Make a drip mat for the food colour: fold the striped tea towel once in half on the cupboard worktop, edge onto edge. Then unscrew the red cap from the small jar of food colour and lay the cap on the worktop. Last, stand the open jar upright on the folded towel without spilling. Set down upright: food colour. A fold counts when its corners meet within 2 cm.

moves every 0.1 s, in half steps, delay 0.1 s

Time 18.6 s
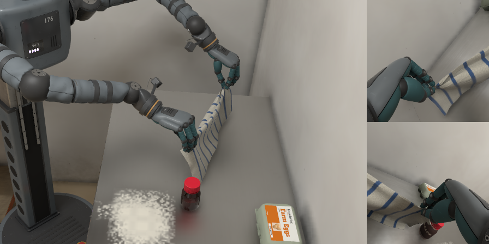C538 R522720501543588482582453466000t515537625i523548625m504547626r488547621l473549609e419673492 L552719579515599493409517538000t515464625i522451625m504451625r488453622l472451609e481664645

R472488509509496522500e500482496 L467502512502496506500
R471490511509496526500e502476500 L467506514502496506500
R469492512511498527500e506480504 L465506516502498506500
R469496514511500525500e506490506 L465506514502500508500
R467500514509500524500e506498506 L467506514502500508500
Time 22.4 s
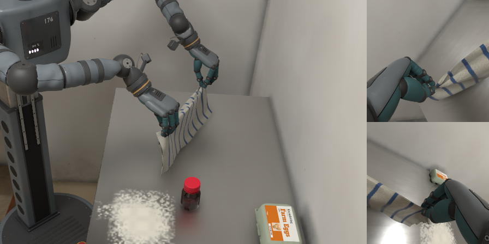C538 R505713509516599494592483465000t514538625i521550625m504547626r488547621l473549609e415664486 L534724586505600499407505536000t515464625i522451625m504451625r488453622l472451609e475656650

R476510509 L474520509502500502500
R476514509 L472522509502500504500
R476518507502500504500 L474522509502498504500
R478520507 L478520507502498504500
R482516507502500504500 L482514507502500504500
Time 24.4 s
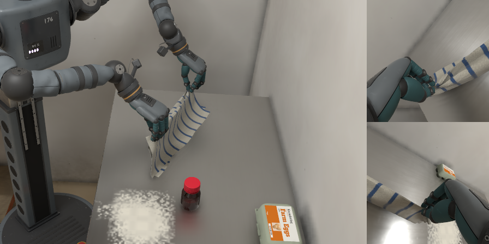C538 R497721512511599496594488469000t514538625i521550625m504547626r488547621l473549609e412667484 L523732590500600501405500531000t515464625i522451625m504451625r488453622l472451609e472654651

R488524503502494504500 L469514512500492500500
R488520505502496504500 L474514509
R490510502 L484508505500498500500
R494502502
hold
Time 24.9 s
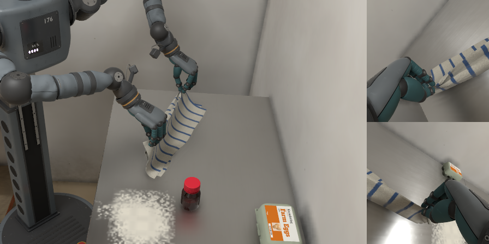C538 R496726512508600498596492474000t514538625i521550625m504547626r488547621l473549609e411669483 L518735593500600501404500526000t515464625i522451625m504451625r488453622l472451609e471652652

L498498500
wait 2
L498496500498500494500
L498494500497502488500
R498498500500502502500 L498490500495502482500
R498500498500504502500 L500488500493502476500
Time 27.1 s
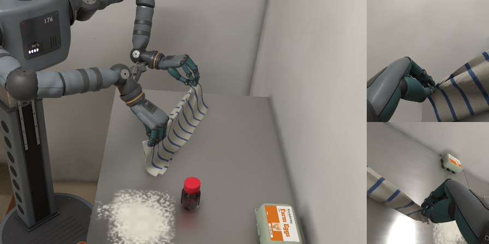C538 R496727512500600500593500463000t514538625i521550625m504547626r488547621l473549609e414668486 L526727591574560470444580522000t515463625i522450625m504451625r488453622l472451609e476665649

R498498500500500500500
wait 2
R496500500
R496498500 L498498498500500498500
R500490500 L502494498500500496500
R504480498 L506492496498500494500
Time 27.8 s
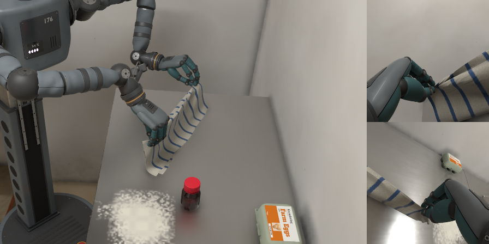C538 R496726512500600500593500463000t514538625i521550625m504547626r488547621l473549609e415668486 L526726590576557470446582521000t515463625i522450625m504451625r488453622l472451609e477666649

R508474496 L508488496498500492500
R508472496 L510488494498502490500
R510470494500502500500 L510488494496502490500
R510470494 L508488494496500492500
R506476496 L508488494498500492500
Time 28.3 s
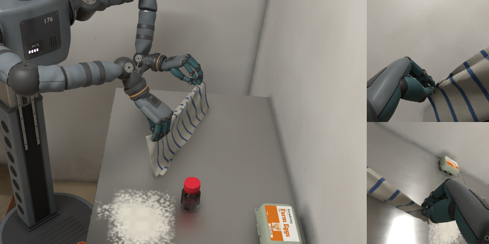C538 R498720511499600500593500462000t514538625i521550625m504547626r488547621l473549609e416665487 L529724589580551468453586519000t515463625i522450625m504451625r488453622l472451609e478667647

R504480498 L506490496498500494500
R502486498 L502494498
R498494500 L498498500500500498500
hold
hold
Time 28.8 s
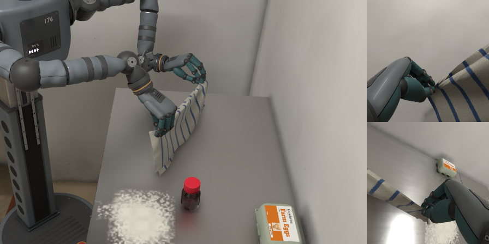C538 R500716510499600500593500462000t514538625i521550625m504547626r488547621l473549609e417663488 L531722588582547467456588518000t515463625i522450625m504451625r488453622l472451609e479668647

hold
hold
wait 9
R488504503500498500500 L484502505500498500500
R480510507500496500500 L472508509500496500500
R476514509500496498500 L465514512500496500500
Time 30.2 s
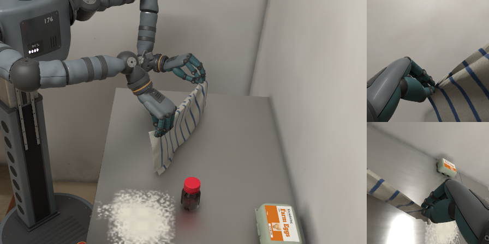C538 R500716511499600500593501463000t514538625i521550625m504547626r488547621l473549609e416663488 L530722588582547467456588518000t515463625i522450625m504451625r488453622l472451609e479668647

R476514509500496498500 L463516514500496500500
R474518509502496500500 L465518514
R475520511 L467522512500498500500
R476520509500498500500 L472522509
R480518507 L476518509500498500500
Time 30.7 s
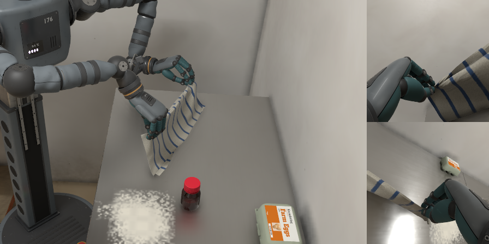C538 R494721513500600500594500466000t514538625i521550625m504547626r488547621l473549609e413665484 L521727592583547470456588516000t515463625i522450625m504451625r488453622l472451609e481672645

R486510505500498500500 L484510505
hold
hold
hold
hold
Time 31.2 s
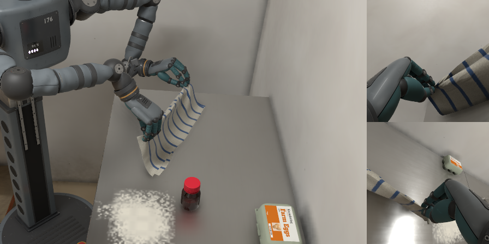C538 R491724514500600500594500467000t514538625i521550625m504547626r488547621l473549609e412666483 L518730593583547471455588516000t515463625i522450625m504451625r488453622l472451609e481674643

hold
L498498500
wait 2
R504492498500502500500 L506486498
R510484494 L516472493
R514478491500502500500 L522466491500502500500
R514476493500504500500 L524464491500504500500
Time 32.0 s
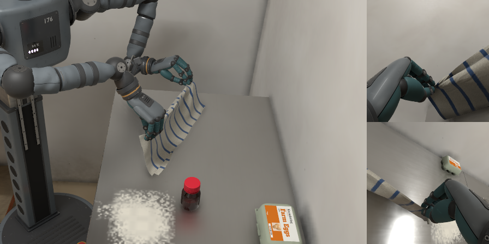C538 R493721513500600500594500466000t514538625i521550625m504547626r488547621l473549609e413665484 L521726592583548471455588516000t515463625i522450625m504451625r488453622l472451609e481672645

R516478493 L524462491500504498500
R516482491500502500500 L524464491500504498500
R516488491 L523472489
R516494491500502498500 L521478489
R519502489 L520484491
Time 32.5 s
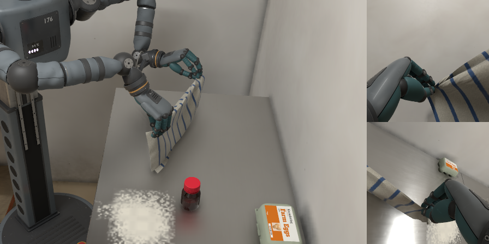C538 R498717511499600500593501464000t514538625i521550625m504547626r488547621l473549609e416663487 L528718589582547468456588517000t515463625i522450625m504451625r488453622l472451609e477665649

R519508489 L518488491
R518510491500498500500 L514492491
R516508491 L510496494500498500500
R514506493500498500500 L508498496500496500500
R512504493500496498500 L506498496
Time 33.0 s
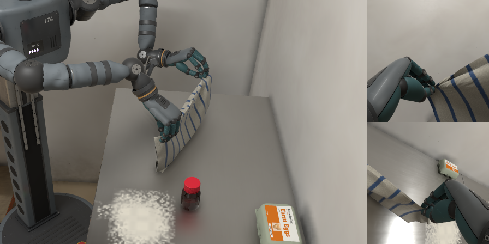C538 R504719508499600500593501464000t514538625i521550625m504547626r488547621l473549609e418665490 L533716587582547469456588517000t515463625i522450625m504451625r488453622l472451609e477665649

R506502498
R500500500
hold
hold
hold
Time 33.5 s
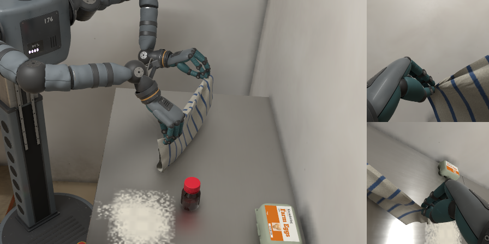C538 R506720508500600500594500466000t514538625i521550625m504547626r488547621l473549609e419666491 L534716587583547470456588516000t515463625i522450625m504451625r488453622l472451609e477665648

hold
hold
hold
hold
hold
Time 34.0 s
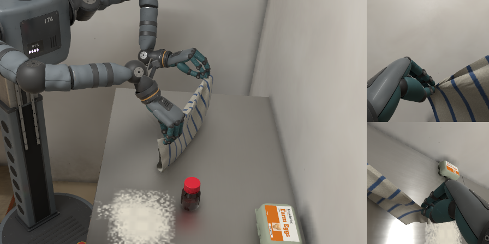C538 R506720508500600500594500466000t514538625i521550625m504547626r488547621l473549609e419666491 L534716587583547470456588516000t515463625i522450625m504451626r488453622l472451609e477665648

hold
hold
hold
hold
hold
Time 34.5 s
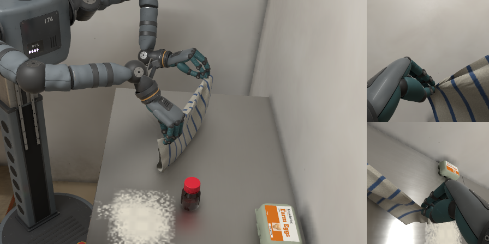C538 R506720508500600500594500466000t514538625i521550625m504547626r488547621l473549609e419666491 L534716587583547470456588516000t515463625i522450625m504451626r488453622l472451609e477665648

R488498503 L490494502
R480498505 L484492505
R476498507500502502500 L480490507
R476500509 L478490507
R478500509500500500500 L478492509
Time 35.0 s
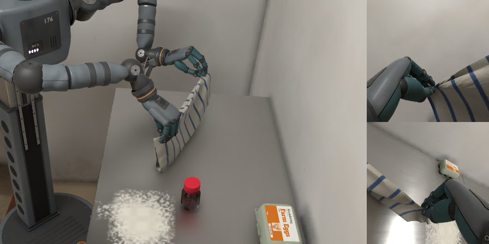C538 R503720509500600500594501465000t514538625i521550625m504547626r488547621l473549609e418665489 L531714588583547470456588516000t515463625i522450625m504451625r488453622l472451609e476664649

R478502509 L478496507
R478502507 L480498507
R480502505 L482498507
L488498505
R494500502
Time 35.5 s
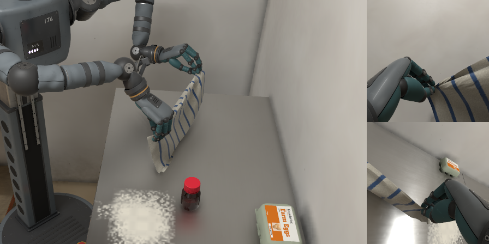C538 R498720511500600500594500465000t514538625i521550625m504547626r488547621l473549609e416665487 L527714590583547470456588516000t515463625i522450625m504451626r488453622l472451609e475662651

hold
hold
hold
hold
hold
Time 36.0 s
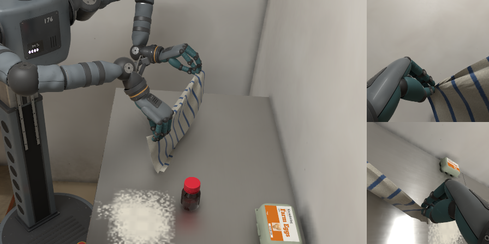C538 R498720511500600500594500465000t514538625i521550625m504547626r488547621l473549609e416665487 L527714590583547470456588516000t515463625i522450625m504451626r488453622l472451609e475662651

hold
hold
hold
hold
hold
R504490496 L502498498
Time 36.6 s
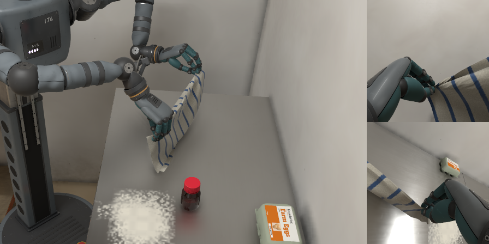C538 R498720511500600500594500465000t514538625i521550625m504547626r488547621l473549609e416665487 L527714590583547470456588516000t515463625i522450625m504451626r488453622l472451609e475662651

R512482493 L508498494500500498500
R518484491 L514498491
R524492491500498500500 L518498491
R522496491 L518498491500498500500
R518496491500498498500 L514498493
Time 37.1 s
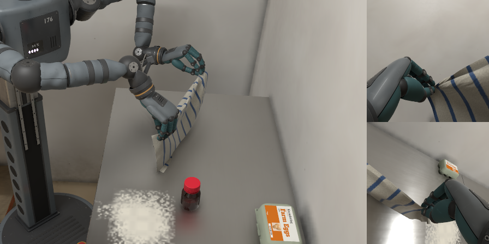C538 R503718509499600500594501466000t514538625i521550625m504547626r488547621l473549609e418664489 L530713588583547470456588516000t515463625i522450625m504451626r488453622l472451609e476663650

R508498494 L506498496
hold
R496498500
R496498500
hold
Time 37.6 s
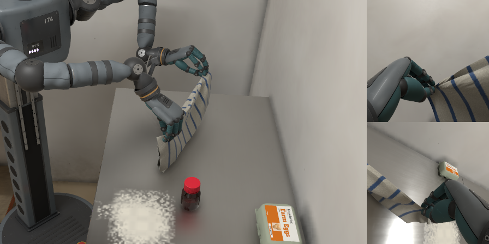C538 R506718508500600500594500467000t514538625i521550625m504547626r488547621l473549609e419664491 L532713587583547470456588516000t515463625i522450625m504451626r488453622l472451609e476664649

hold
hold
hold
hold
hold
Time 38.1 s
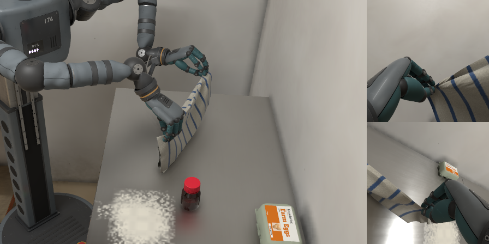C538 R506718508500600500594500467000t514538625i521550625m504547626r488547621l473549609e419664491 L532713587583547470456588516000t515463625i522450625m504451626r488453622l472451609e476664649

hold
hold
hold
hold
R496506500 L494502500500498500500
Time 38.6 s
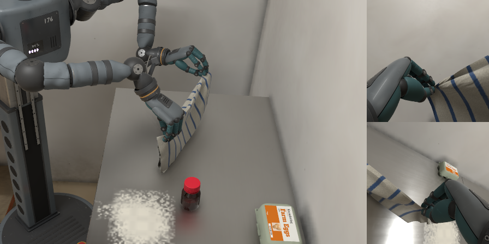C538 R506718508500600500594500467000t514538625i521550625m504547626r488547621l473549609e419664491 L532713587583547470456588516000t515463625i522450625m504451626r488453622l472451609e476664649

R494512502500498500500 L490506502
R490512502 L484508503
R486508505 L482508505
R484506505500498500500 L482506507500498500500
R484506505 L482506507
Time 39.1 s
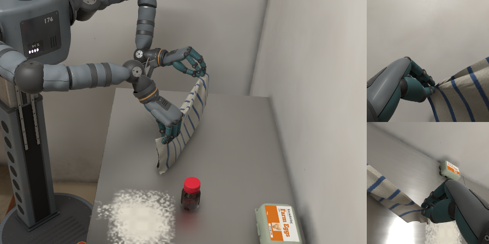C538 R505720509500600500595500467000t514538625i521550625m504547626r488547621l473549609e418665490 L530715588583547471456588516000t515463625i522450625m504451626r488453622l472451609e477665649

R484506505 L482506505
R484506505 L484508505
R484506505 L484508505
R486506505 L484506505
hold
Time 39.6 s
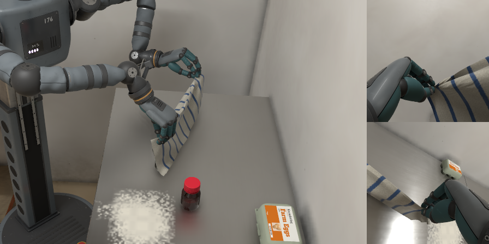C538 R501722510500600500595500468000t514538625i521550625m504547626r488547621l473549609e417666488 L526717590584547472455588515000t515463625i522450625m504451626r488453622l472451609e477666648

hold
hold
hold
hold
hold
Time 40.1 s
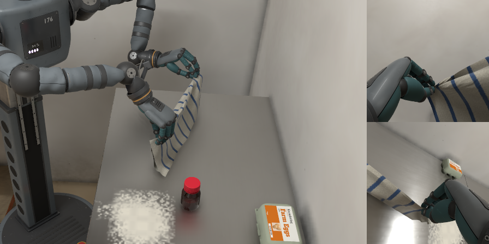C538 R501723510500600500595500468000t514538625i521550625m504547626r488547621l473549609e416666488 L525718590584547472455588515000t515463625i522450625m504451626r488453622l472451609e478666648

hold
hold
R496500500
hold
L496500500500498498500
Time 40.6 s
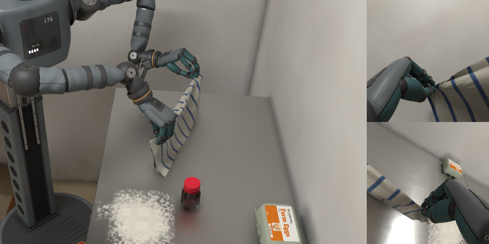C538 R501723510500600500595500468000t514538625i521550625m504547626r488547621l473549609e416666488 L525718590584547472455588515000t515463625i522450625m504451626r488453622l472451609e477666648

R494504500500498500500 L492506502
R492510502500496500500 L484516505500496500500
R490514502500496500500 L478522507
R488516505500496500500 L476524507500496500500
R486516505500494500500 L474522507500494500500
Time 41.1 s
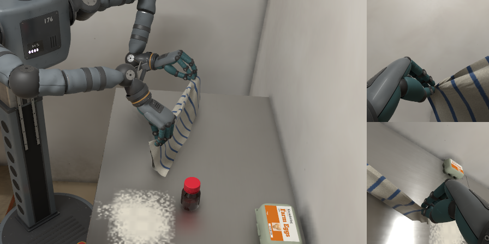C538 R500725511500600500595500470000t514538625i521550625m504547626r488547621l473549609e416667487 L523721591584547474455588514000t515463625i522450625m504450626r488453622l472451609e479668646

R486516505 L474522507
R484516505500498500500 L476524507500496502500
R482516507500498500500 L476526507500498504500
R482516507e496518498 L480522507502498504500
R484514505 L482520507502500504500
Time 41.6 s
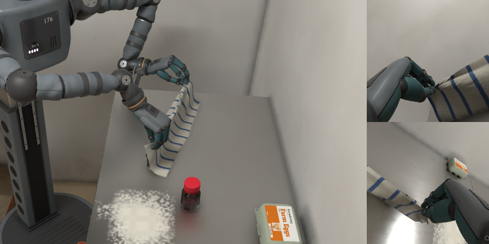C538 R496730512499600500596500474000t514538625i521550625m504547626r488547621l473549609e414671485 L517729593584548477453587513000t515463625i522450625m504451626r488453622l472451609e482675642

R488508503 L488512505
L494504500
hold
hold
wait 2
R494502502 L494502500500500504500
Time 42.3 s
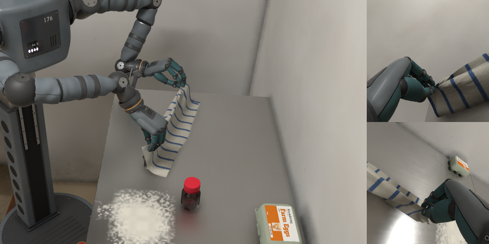C538 R495731513499600500596501474000t514538625i521550625m504547626r488547621l473549609e413672485 L515731594584550477452587513000t515463625i522450625m504451626r488453622l472451609e482676642

R492506502 L492506502502500510500
R486512503 L490510504505500516500
R482514505 L486514505505500520500
R480518507 L484518507507500526500
R478522507 L482520507510500532500
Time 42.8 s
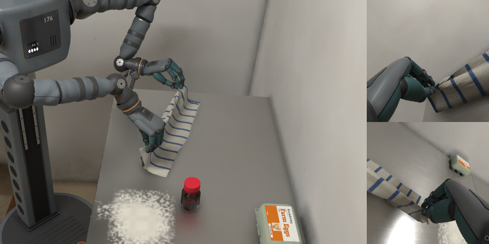C538 R493734514499600500596501474000t514538625i521550625m504547626r488547621l473549609e412673484 L513734595578559479443580516000t515463625i522450625m504451625r488453622l472451609e481673644

R474526509 L482522507510500534500
R474526509 L482524507510500534500
R475526511 L482524509510502532500
R475526511 L482524509510502532500
R474526509500502500500 L484524507510502534500
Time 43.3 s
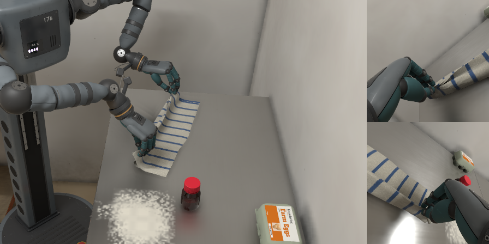C538 R487741516499600500596501474000t514538625i521550625m504547626r488547621l473549609e410677483 L508741597556582485421558522000t515463625i522450625m504451625r488453622l472451609e477665648

R474526509 L484522507510502532500
R476524509 L484520507507500528500
R478518509 L486516505507500524500
R484512505500502500500 L490510504505502518500
R488508503 L492506502503502512500
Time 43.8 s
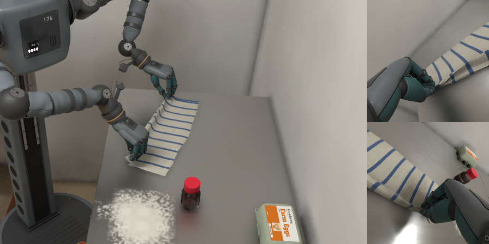C538 R481747519499600500596501473000t514538625i521550625m504547626r488547621l473549609e408681482 L504748599531595492409532526000t515463625i522450625m504451625r488453622l472451609e474659651

hold
R496502500
hold
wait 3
L496500502
hold
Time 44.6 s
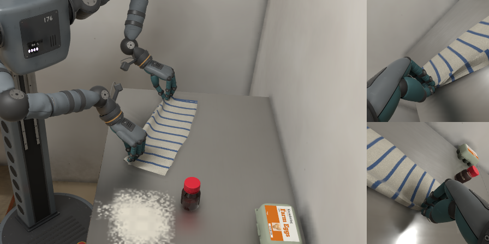C538 R480749519499600500596501472000t514538625i521550625m504547626r488547621l473549609e407682482 L503749599525596492407526527000t515463625i522450625m504451625r488453622l472451609e473657652

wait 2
L498500500
Rt502515495i499492497m500498498r500502501l499501500 Lt501486495i498508497m500502498r500498500l500498500
R496498500t501505497i500501499m500506499r499509501l498508501 L496500500t501495498i499498500m500494500r499492500l499495500
R492498502t501493499i500512500m500516500r499518502l499514501 L492498502t500506499i500485501m500486500r500484500l499484501
R486496505t501489500i500516500m500513499r500514500l500516500 L486496505t500510500i499483501m500485500r500483500l499482500
R482494507t501487501i500516500m500514501r501509499 L482492507t500512501i499484500m500488500l501488500
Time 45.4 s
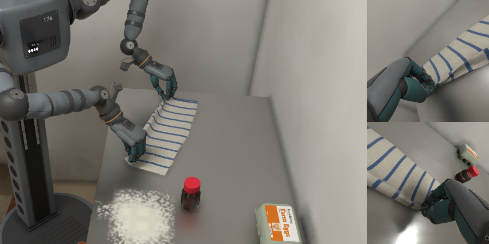C538 R480749519499600500596501472000t514538624i521553625m504553625r487556622l471556610e407682482 L503749600525596492408526527001t515462624i522447626m504445625r487446622l472445610e473658652

R480490507t500493500i500508500m500507500r501505499l501507499 L478490507t500506500i499494499r500494500l501493499
R478484507t500498500i500502500 L478486507t500502500m500498500
R480478507 L480478507e479482513
R486468505500502500500i500499500 L494468504502502506500e467466516
R494456502500506500500 L516456497507506514500
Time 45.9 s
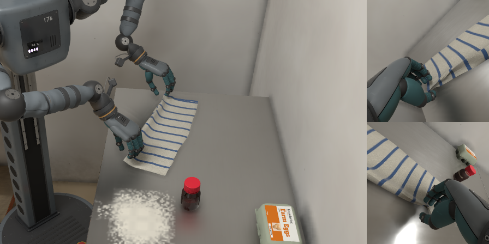C538 R475745521499600500596501472025t515527624i521567625m504566625r488567622l472569609e405680480 L498746602525596492408526527025t515473624i521433625m504433625r487434622l472431609e470654653

R500448498500510500500 L532448490509510520500
R504444498500512500500 L537442484507510522500
R504444498500510500500 L537440484507510522500
R502452498500508500500 L531448486507510520500
R500462498500508500500 L523460487505508516500
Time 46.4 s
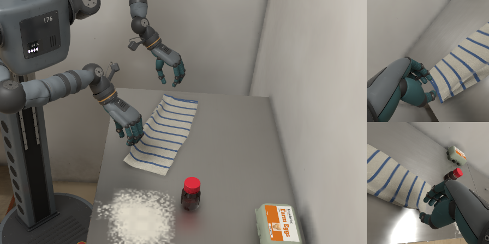C538 R476732521500600500593500464024t515527624i521566625m504567625r488567622l472569609e407673480 L506732600508600498407508536025t515473624i521433625m504433625r487434622l472431609e462638653

R500476500 L511476489
R498492500 L502490496
L498498500498500500500
hold
hold
